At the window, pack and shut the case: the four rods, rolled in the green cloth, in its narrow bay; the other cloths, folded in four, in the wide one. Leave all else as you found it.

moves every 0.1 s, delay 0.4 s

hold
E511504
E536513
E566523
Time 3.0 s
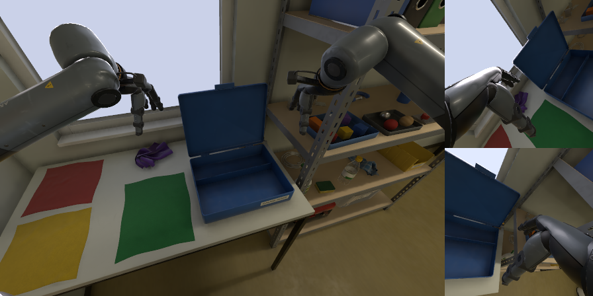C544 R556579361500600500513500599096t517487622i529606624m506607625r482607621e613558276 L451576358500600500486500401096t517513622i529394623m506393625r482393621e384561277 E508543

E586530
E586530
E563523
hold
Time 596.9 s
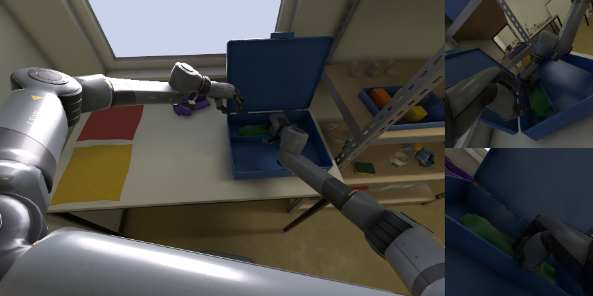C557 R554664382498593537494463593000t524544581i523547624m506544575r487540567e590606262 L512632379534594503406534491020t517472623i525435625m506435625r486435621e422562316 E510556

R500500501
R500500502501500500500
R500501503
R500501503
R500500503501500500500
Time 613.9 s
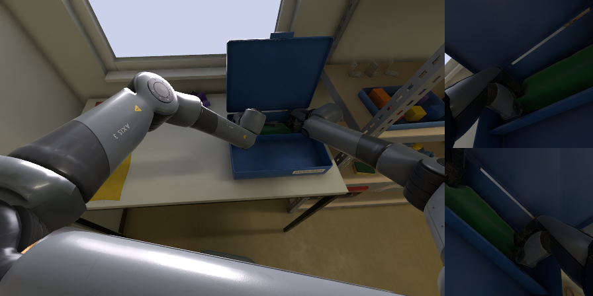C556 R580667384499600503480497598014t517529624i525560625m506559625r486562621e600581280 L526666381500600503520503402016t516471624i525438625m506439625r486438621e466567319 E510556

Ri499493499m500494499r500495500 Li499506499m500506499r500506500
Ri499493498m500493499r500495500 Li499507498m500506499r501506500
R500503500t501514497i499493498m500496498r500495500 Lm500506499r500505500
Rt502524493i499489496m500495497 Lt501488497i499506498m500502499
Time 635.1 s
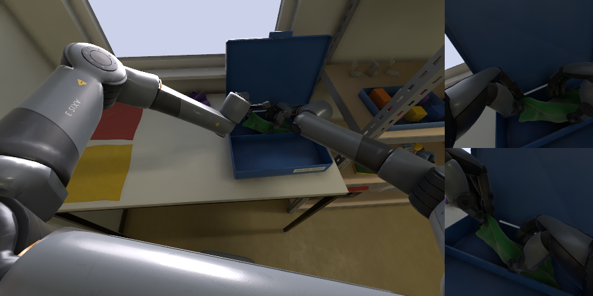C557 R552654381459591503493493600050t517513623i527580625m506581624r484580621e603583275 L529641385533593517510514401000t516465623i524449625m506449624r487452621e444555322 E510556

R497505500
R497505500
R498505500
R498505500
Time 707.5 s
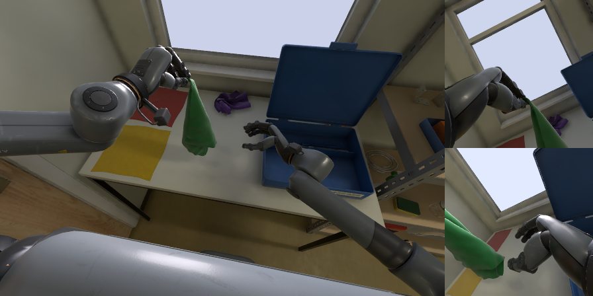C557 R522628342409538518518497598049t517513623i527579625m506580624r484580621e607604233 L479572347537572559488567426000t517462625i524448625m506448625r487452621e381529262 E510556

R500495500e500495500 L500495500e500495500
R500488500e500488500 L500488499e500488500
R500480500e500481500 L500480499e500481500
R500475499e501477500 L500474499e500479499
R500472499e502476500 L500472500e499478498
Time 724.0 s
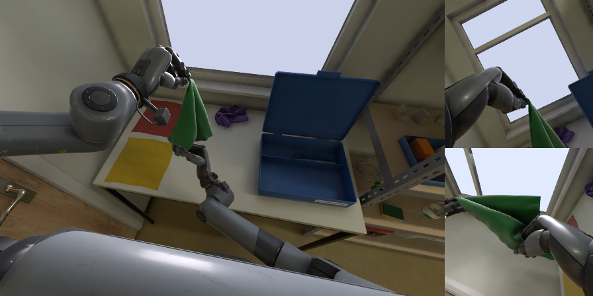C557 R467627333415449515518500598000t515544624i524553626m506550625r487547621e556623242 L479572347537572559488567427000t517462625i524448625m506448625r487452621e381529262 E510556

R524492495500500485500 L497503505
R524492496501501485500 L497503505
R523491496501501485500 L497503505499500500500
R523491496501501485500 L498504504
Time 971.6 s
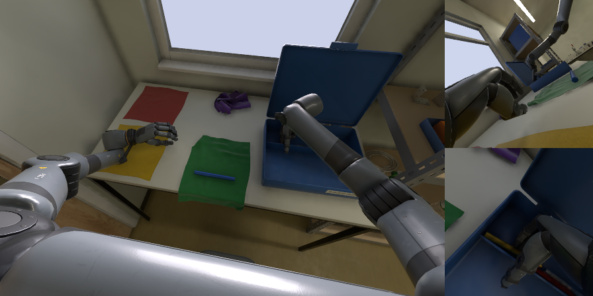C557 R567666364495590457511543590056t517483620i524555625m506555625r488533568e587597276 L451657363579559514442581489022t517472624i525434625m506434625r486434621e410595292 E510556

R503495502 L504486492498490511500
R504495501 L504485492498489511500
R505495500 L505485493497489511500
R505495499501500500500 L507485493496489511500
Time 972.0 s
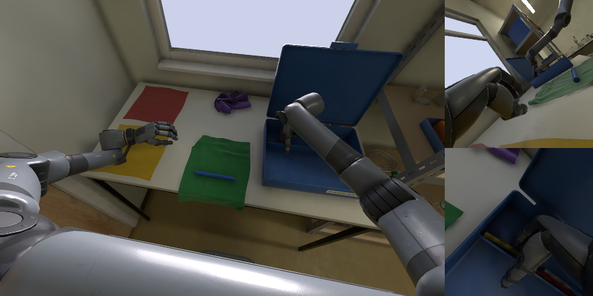C557 R568666364495590457511543590056t517483620i524555625m506555624r488533568e588597276 L451655362573565518437576484022t517472624i525434625m506434625r486434621e399586287 E510556

R505496499 L507484493495488510500
R505497499501500501500 L507484493494488509500
R506497499501499501500 L508484494493489509500
R505497499501499501500 L509484495491490508500
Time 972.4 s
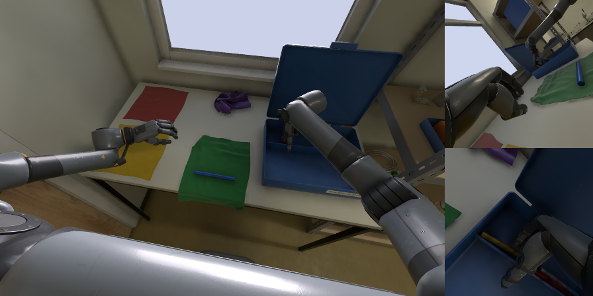C557 R569664364495590457511543590055t517483620i524555625m506555624r488533568e589596276 L453650360557577526428563471022t517472624i525434625m506434625r486434621e386573278 E510556

R505496499501499501500 L509485495490490507500
R506497499502499501500 L509485496489489506500
R506497499502499501500 L510485495489489506500
R505498498501499502500 L510485495489489505500
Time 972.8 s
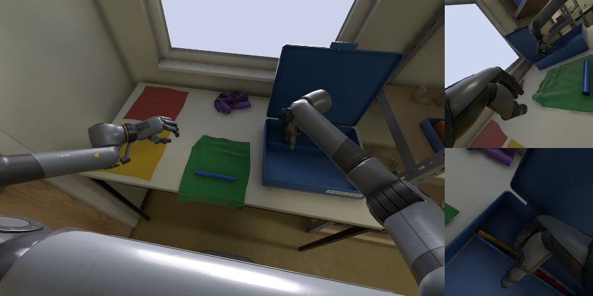C557 R571662364494591458510542590055t517483620i524555625m506555624r488533568e591596275 L455643357541587527427549453022t517472624i525434625m506434625r486434621e381563272 E510556

R505498498501499502500 L510485496490489505500e500503498
R505499499501499501500 L511486497490488505500e500503500
R505498500502499501500 L512486496489488504500e502503505
R505498499502499501500 L512486497490488504500e503503508
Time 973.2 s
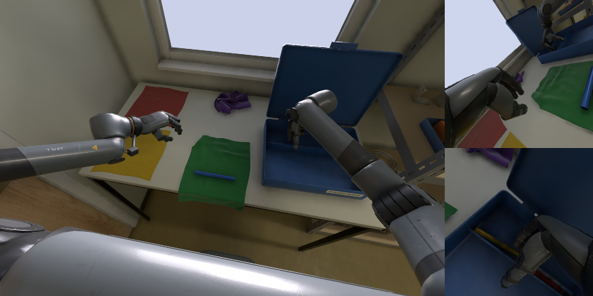C557 R574661364494592461508540591055t517483620i524555625m506555624r488533568e593596272 L459637354528594518432533435022t517472624i525434625m506434625r486434621e379559269 E510556

R505499499501499501500 L513487497490488504500
R505500499501499502500 L513487497490488503500
R504499499501499502500 L513487497490488503500
R504499498502499501500 L513487497490487503500
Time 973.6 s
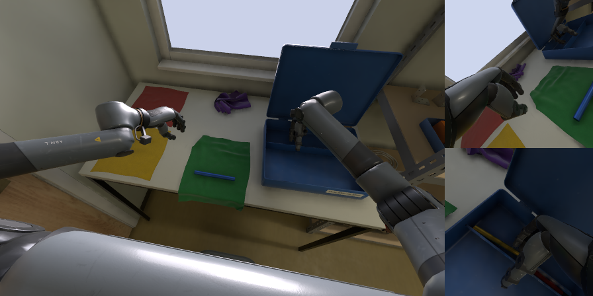C557 R576660363492592462506538592055t517483620i524555625m506555624r488533568e595596271 L463631352519598507443517420022t517472624i525434625m506434625r486434621e379560269 E510556

R505499499502499501500 L513488497490487502500
R505500499501499501500 L513489497491488502500
R504500499501499501500 L511491498492490502500
R502500499 L509493499493492501500
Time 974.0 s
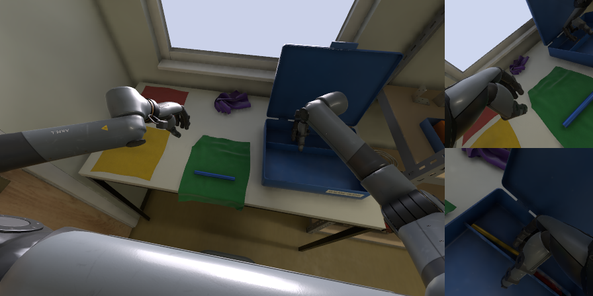C557 R578660363491593464503537593055t517483620i524555625m506555624r488533568e596596269 L468625350514599495458501409022t517472624i525434625m506434625r486434621e382562274 E510556

R502500499 L506494499495494500500
R501500499500500501500 L503496500498497500500
hold
hold
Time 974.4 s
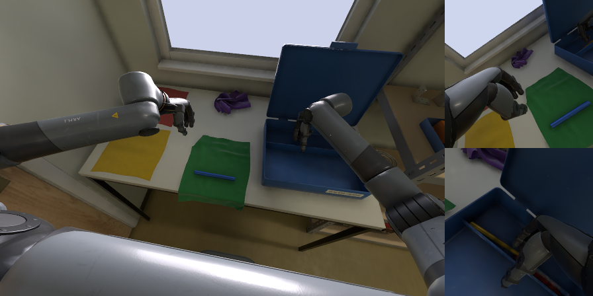C557 R579659363490593466502535594055t517483620i524555625m506555624r488533568e598597268 L473621349513598485474489404022t517472624i525434625m506434625r486434621e385566281 E510556

hold
hold
hold
hold
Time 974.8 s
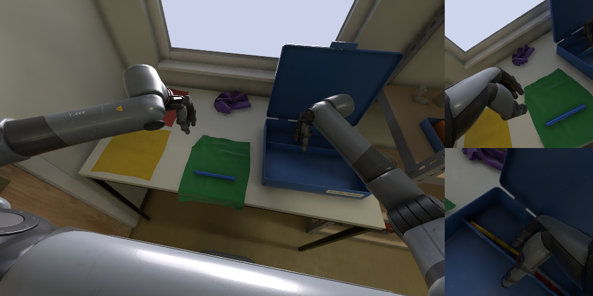C557 R580659362489593466501534594055t517483620i524555625m506555624r488533568e598597267 L475619348514597480481483403022t517472624i525434625m506434625r486434621e387567283 E510556

hold
R500499500 L500501500
L500503500
Re503504500 L500506500e500506501
R500499500e504508500 L500510500e500510501
Re504511499 L500514500e500514500
Re504512500 L500516500e500516500
Re505514500 L500518499e500519500
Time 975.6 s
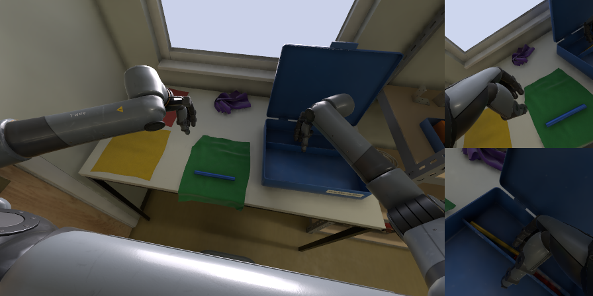C557 R580659362489593466501534594055t517483620i524555625m506555624r488533568e598597267 L475620349514597480481483403022t517472624i525434625m506434625r486434621e387567283 E510556

Re505515500 L500519499e500520501
R500499500500499500500e505515501 L500519500e500519501
Re504514501 L500518500e500519501
R500500500e503512501 L500516500e500517500
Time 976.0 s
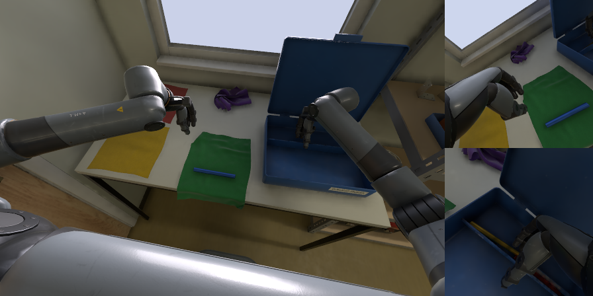C557 R580652362489593466501534594055t517483620i524555625m506555624r488533568e600594267 L475620349514597480481483403022t517472624i525434625m506434625r486434621e387566283 E510556

Re503510501 L500514500e500515500
Re502508501 L500512500e500512501
L500508500e500508500
hold
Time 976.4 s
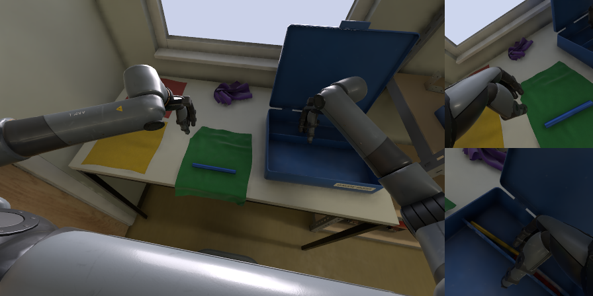C557 R580644362489594466500534594055t517483620i524555625m506555624r488533568e602592267 L475619348514597480481483403022t517472624i525434625m506434625r486434621e387566283 E510556

hold
hold
hold
R499501500
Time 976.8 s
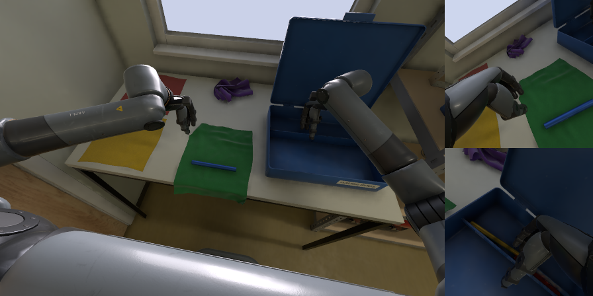C557 R580639362489594466500534594055t517483620i524555625m506555624r488533568e603591267 L475619349514597480481483403022t517472624i525434625m506434625r486434621e387567283 E510556

R498501501 B500500498
R497500502 L502500500 B500500495
R496500502500499500500 L505500501500501500500 B500500491
R495500502 L507500501 B500500487
R494500504500499500500 L508500501500502500500 B500500484
R491500505500498500500 L507500501 B500500483
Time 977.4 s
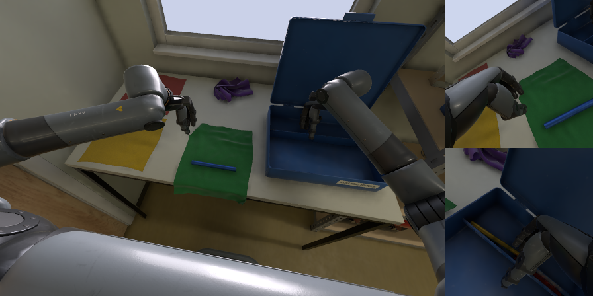C557 R580640363489593466500534594055t517483620i524555625m506555624r488533568e603592268 L475619349514597480481483403022t517472624i525434625m506434625r486434621e387567283 E510556

R487500507500497500500 L505500501 B500500481
R483500508500497500500 L503500501500501500500 B500500480
R481500509500497500500 L503500500 B500500478
R480500509500496500500 L503500500 B500500478
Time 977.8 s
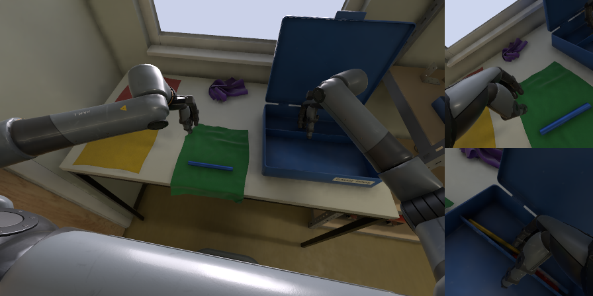C557 R577640364490593466499534594055t517483620i524555625m506555624r488533568e602591269 L478619349514597480479483404022t517472624i525434625m506434625r486434621e389569285 E510556

R478500509501496500500 L503500500 B500500477
R477500510501496500500 B500500477
R477500509500496500500 B500500478
R476499509500495500500 L499500500 B500500479
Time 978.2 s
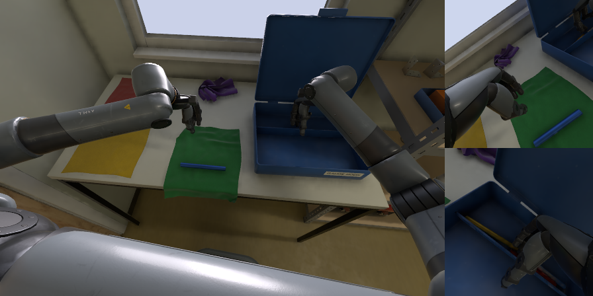C557 R571640367491593465495534594055t517483620i524555625m506555624r488533568e598591274 L480619349513597480477483404022t517472624i525434625m506434625r486434621e390570286 E510556

R477500509500495500500 L498500500 B500500480
R478500508500496500500 L498500499 B500500482
R479499507501497500500 L497500499 B500500484
R480500506501497500500 L496500499500499500500 B500500487
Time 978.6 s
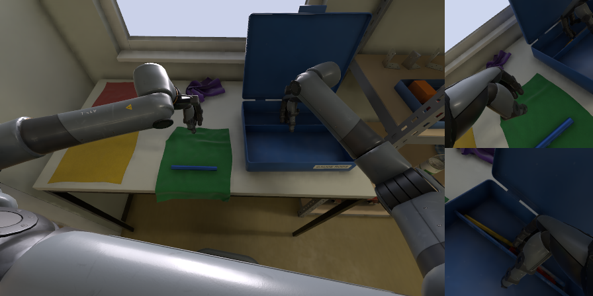C557 R561640371493593465489534593055t517483620i524555625m506555624r488533568e592590279 L480619349513597480477483404022t517472624i525434625m506434625r486434621e390570287 E510556

R483500505500497500500 L495500499 B500500489
R485500504500497500500 L495500499500499500500 B500500492
R488499503500498500500 L494500499500499500500 B500500495
R490500502500498500500 L494500499500498500500
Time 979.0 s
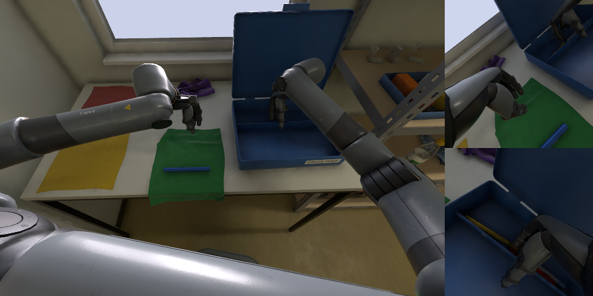C557 R552640375496594465483534593055t517483620i524555625m506555624r488533568e585589284 L479619349513597480477483404022t517472624i525434625m506434625r486434621e390570286 E510556

R492500502 L494500498
R494500502 L495499499
R496500501 L497499500
L499500500
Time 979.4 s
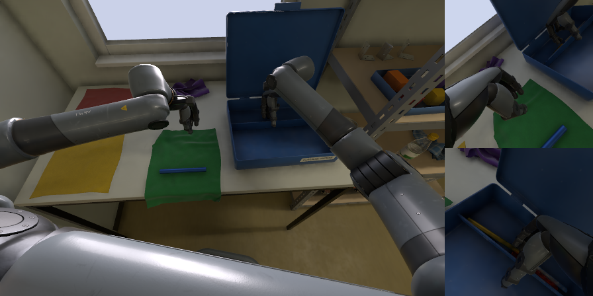C557 R545640377497593465479534592055t517483620i524555625m506555624r488533568e581587287 L477620349514597480479483404022t517472624i525434625m506434625r486434621e388568285 E510556

hold
hold
Ri500498499m500494497
hold
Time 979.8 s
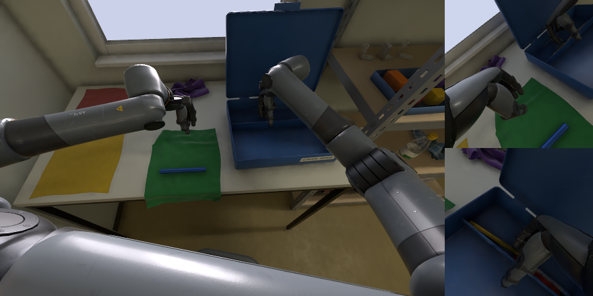C557 R543640378498593465478534591055t517483620i524555625m506555624r488533568e579587288 L475619349514597480480483403022t517472624i525434625m506434625r486434621e387567283 E510556

Ri500498499m500494496
Rm500494496
Rm500494496
Rm500494496
Rm500494496
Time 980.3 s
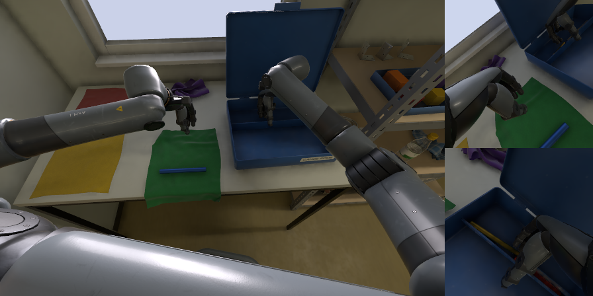C557 R542640378498594465478534592052t517483620i524554624m506550622r488533568e579587288 L475620349514597480480483403022t517472624i525434625m506434625r486434621e387567283 E510556

Rm500494496
Rm500495496
Rm500495495
Rm500495495
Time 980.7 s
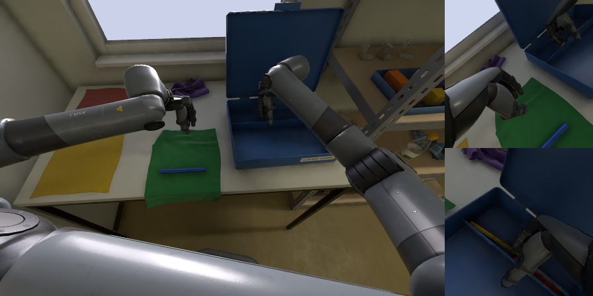C557 R542640378498594465478534592049t517483620i524553624m506544617r488533568e579587288 L475620349514597480480483403022t517472624i525434625m506434625r486434621e387567283 E510556

Rm500495495
Rm500495495
Rm500497496 Lt500504501i501494502m500498500r500501500
Rm500498497 Lt500516502i502482503m500488502r501511493
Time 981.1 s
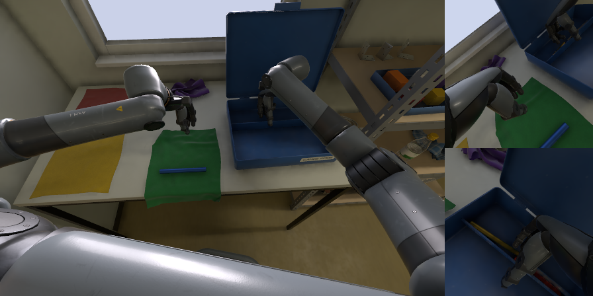C557 R542640378498594465478534592045t517483620i524553624m506537612r488533568e579587288 L475620349514597480480483403022t517472624i525434625m506434625r486434621e387567283 E510556

Rm500499498 Lt500529501i503468501m500477503r502522477
Rm500499498 Lt500532498i503468497m500465500r501525457
Rm500499498 Lt500526496m500474498r500513458
Rm500500498 Lt500516497i501490497m500481497r500505473
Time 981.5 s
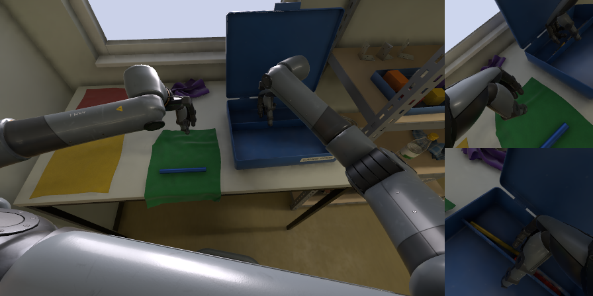C557 R542640378498594465478534592043t517483620i524553624m506532607r488533568e579587288 L475620349514597480480483403022t517472624i525434625m506434625r486434621e387567283 E510556

Rm500500498 Lt500508498m500492498r500500487
Rm500500498 Lr500500494
Rm500500498
Rm500500498
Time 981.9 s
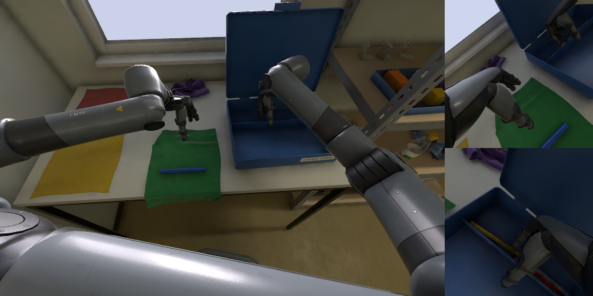C557 R542640378498594465478534592042t517483620i524553624m506530603r488533568e579587288 L475620349514597480480483403088t517505624i528400625m506401626r487460581e387567283 E510556

Rm500500498 Lt500498501i500502501m500502500
Rm500499498 L503500501500499500500t500492502i499508501m500508500
R501500500500499501500m500499498 L507500503499498500500t500488502i499511501m500512500
R503501500500498502500m500500498 L511500506498498500500t500486501i499511500m500512500
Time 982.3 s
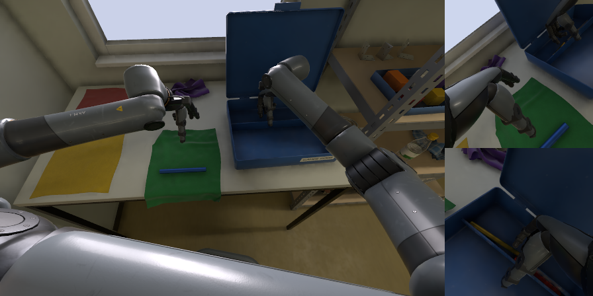C557 R542640378498594465478534592042t517483620i524553624m506530600r488533568e579587288 L475620349514597480480483403096t517513622i529394623m506393625r487460567e387567283 E510556

R505501500500498502500m500500498 L515500509498497499500i499511500m500512500
R506501500500498502500m500500498 L518500511498495499500i499512500m500512500
R506501500500498503500m500500498 L521500511498495500500i499512500m500512500
R506502499500498503500m500500498 L522500511497495500500t500498498i499512500m500512500
R506502499500497503500m500500498 L522500512497494499500t500492499i499512500m500512500
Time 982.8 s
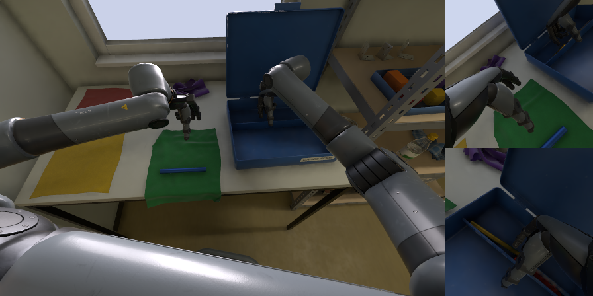C557 R543640378497593465477534591041t517483620i524553624m506529598r488533568e580587288 L478620350514597479482481403082t517503623i528405625m506404624r487460567e390569286 E510556

R506502500500497503500m500500498 L522500512497494499500t500488500i499512500m500512500
R506501500500497503500m500500498 L522500511497495499500t500488500i500505500m500511500
R506501500500497502500m500500498 L522500511498495499500t500488500i499505500m500505500
R506501499500498502500m500500498 L522500512498495499500t500489500i500503500m500503500
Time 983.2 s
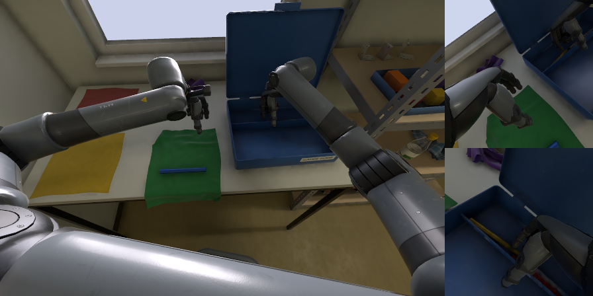C557 R545640378494593465473533590041t517483620i524553624m506529595r488533568e581587287 L486620355517596476489478403061t517496624i527420625m506418625r487460567e398575294 E510556

R506501499500498503500m500500498 L521500512497495498500t500497500i500501500
R506502499500497503500m500500498 L522500511497495498500t500496499i500505499m500504499r500500499
R506502500500497503500m500500498 L522501511497494499500t500499500i500501500m500501500r500501500
R506502500500497503500m500500498 L521502512497494499500t500496500
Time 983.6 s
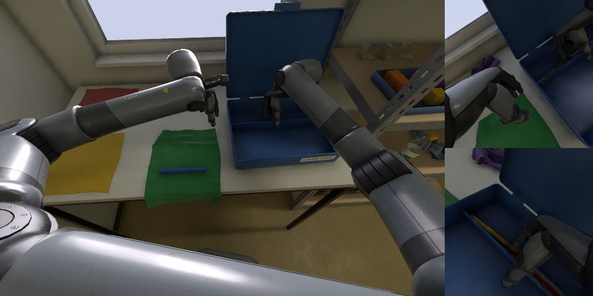C557 R548641377492593464467532589041t517483620i524553624m506529593r488533568e582587287 L496620360520594473497473404036t517483624i526430625m506432625r487460567e407578301 E510556

R506501500500497503500m500500498 L521504512497495498500t500499500i500501500m500500501
R506501500500498503500 L521505511498495498500t501490498i500505499m500504499r500499498
R506501500501498503500m500501498 L521506511498495498500t499500500i500499500m500500499r500499500
R506501499501497503500 L521506510497495498500t500499501m500499500
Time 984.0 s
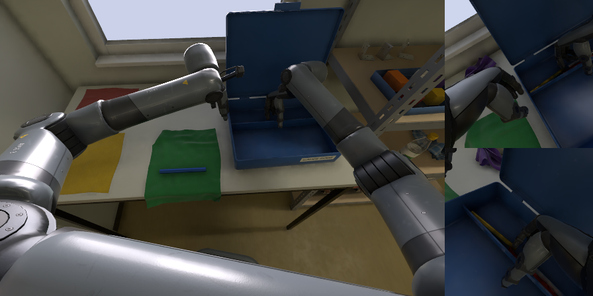C557 R550642377490593464462530588041t517483620i524553624m506529590r488533568e583587286 L506620365524592470504468405026t517477623i525434624m506434624r487460566e417580307 E510556

R506502499500497502500m500501498 L519506509497495498500r500500501
R505502500499498502500m500500498 L516505508498496499500i500499500e517497506
R503501500m500500498 L512504507499497499500m500499500
R501500500500499501500m500500498 L509503505499498499500
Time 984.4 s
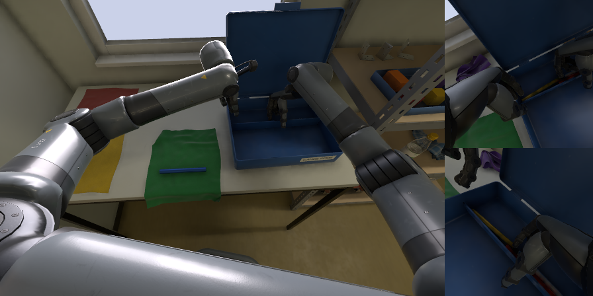C557 R553642377487592464458527586042t517483620i524553624m506529588r488533568e583587286 L515622369529590468510464407019t517471622i525436624m506436624r487460566e428581311 E510556

R500499499m500501498
Rm500501498
R501500500m500501498 L500500500
Rm500501498
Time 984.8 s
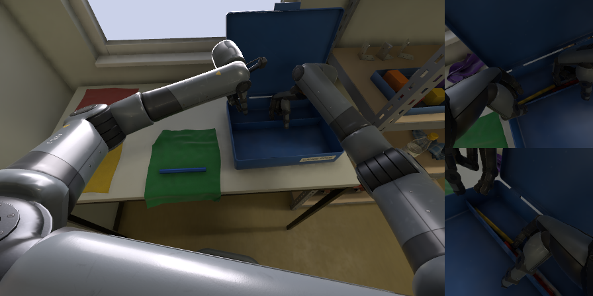C557 R555643377485592463454527585042t517483620i524553624m506530586r488533568e583586287 L522624373532588466515460409024t517473624i525433625m506433625r487459567e435581313 E510556

Rm500501498
Rm500501498
Rm500501498
Rm500501498
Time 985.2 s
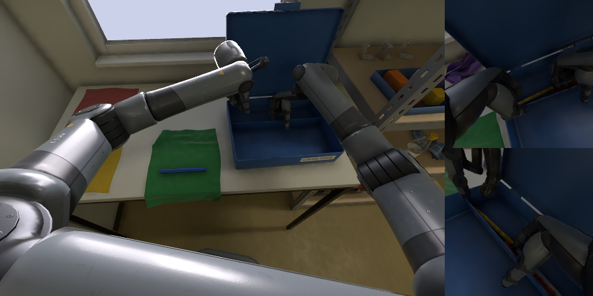C557 R555643377485592463454526585042t517483620i524553624m506531583r488533568e583586287 L524625374533588466515459410024t517473624i525433624m506433624r487459567e437581314 E510556

Rm500501498
Rm500501498
R500502499m500501498
R500504499m500501498
R500505499m500501498
R500505500m500501498
R500505500m500501498
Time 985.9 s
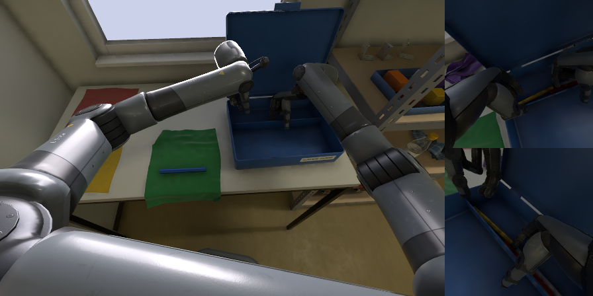C557 R555643377485592463454526585043t517483620i524553624m506533578r488533568e583586287 L524625374533588466515459410024t517473624i525433624m506433624r487459567e437581313 E510556

R499505500m500501498
R500505499m500501498
R500505499
R500500500i500499500
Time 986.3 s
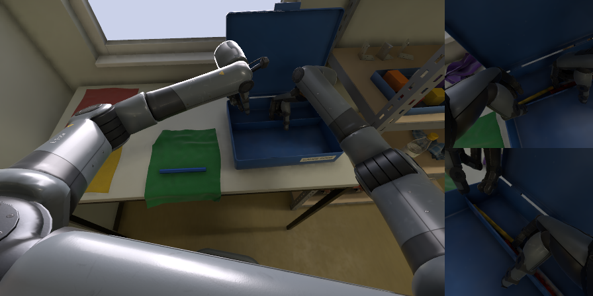C557 R555646377485592463454526585044t517483620i524553624m506535575r488533568e583586287 L524625374533588466515459410024t517473624i525433624m506433624r487459567e437581313 E510556

R500498500
Ri500498499
Ri500498499
hold
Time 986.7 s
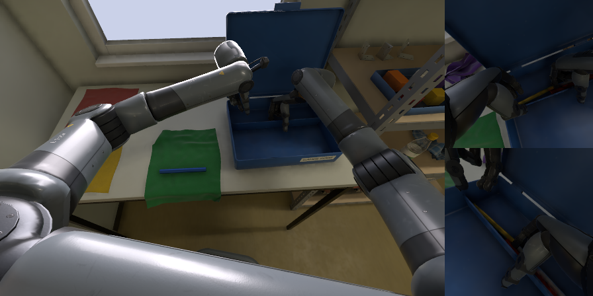C557 R555647377485592463454526585045t517483620i524553624m506536573r488533568e582587287 L524625374533588466515459410024t517473624i525433624m506433624r487459567e437581313 E510556

Ri500498499
hold
R501500499
R501500500501500500500i500499500
R501501500i500500501
R500502501
R500503501i500502501
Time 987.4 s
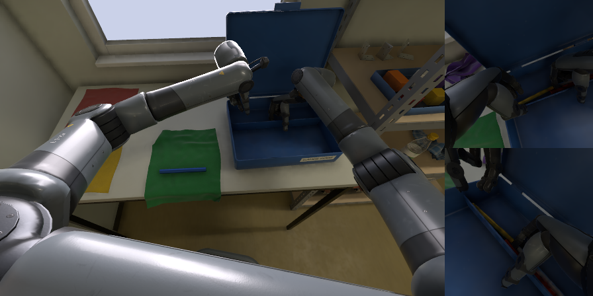C557 R555647377485592463454526585044t517483620i524552623m506536573r488533568e582586287 L524625374533588466515459410024t517473624i525433624m506433624r487459567e437581313 E510556

R500503500
R500502500i500503500
R500500500
hold
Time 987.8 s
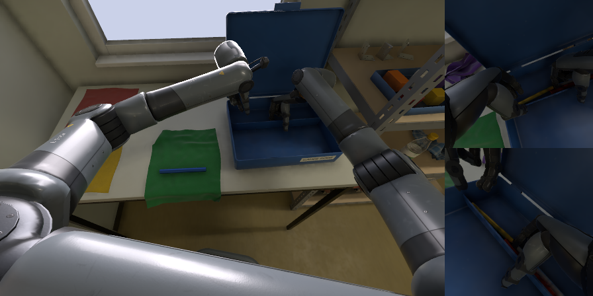C557 R555647377485592464454525585044t517483620i524552624m506536573r488533568e582586287 L524625374533588466515459410024t517473624i525433624m506433624r487459567e437581314 E510556

hold
Ri500501500
Ri500500501
Ri500498500
Ri500497500
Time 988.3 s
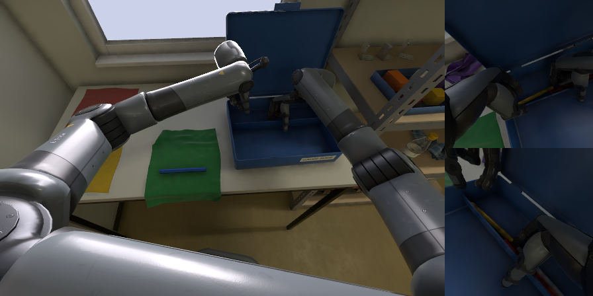C557 R555648378485592464454526585045t517483620i524554623m506536573r488533568e581586287 L524625374533588466515459410024t517473624i525433624m506433624r487459567e437581314 E510556

R499500500i500497499
R498500499
R497499499i500499499
R497499499i500502500
R496500499i500503500
R496500499i500504501
R496500499i500503501
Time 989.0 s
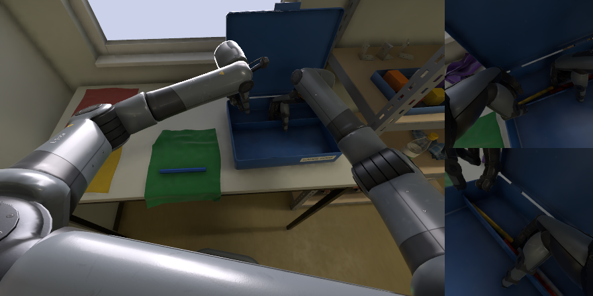C557 R555648378485592464454525585044t517483620i524551623m506536573r488533568e581586287 L524625374533588466515459410024t517473624i525433624m506433624r487459567e437581313 E510556

R496500500i500501501
R500500500i500499500
Ri500498500
hold
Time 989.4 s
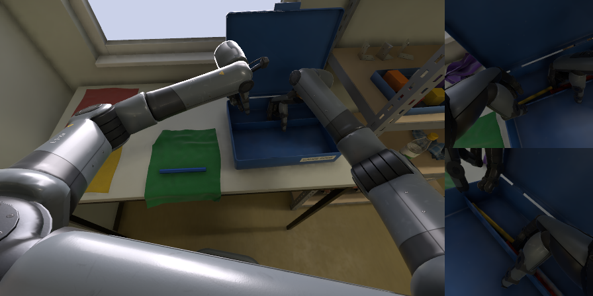C557 R553647377485592464454525585045t517483620i524554623m506536573r488533568e581587287 L524625374533588466515459410024t517473624i525433624m506433624r487459567e437581314 E510556

Ri500499500
hold
Ri500501500
Ri500502500
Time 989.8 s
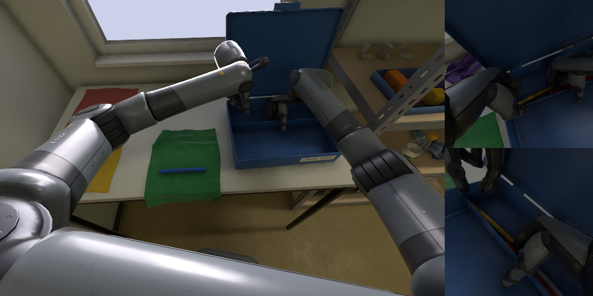C557 R553647377485592464454525585045t517483620i524553623m506536573r488533568e581587287 L524625374533588466515459410024t517473624i525433624m506433624r487459567e437581313 E510556

Ri500503500
R500500500499500500500
R499500500
R498500500i500499500
R497500500i500497500
R496500500i500497500
